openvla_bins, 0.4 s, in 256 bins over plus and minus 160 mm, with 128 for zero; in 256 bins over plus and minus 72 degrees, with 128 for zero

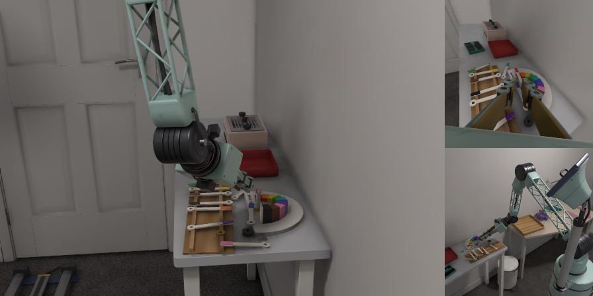R 48 91 1306, 38 30 87, 89 14 -44, 17. Base. Camera 649, -2 -94 -35

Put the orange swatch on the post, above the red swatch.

102 132 138 128 154 139 24 128 128 128
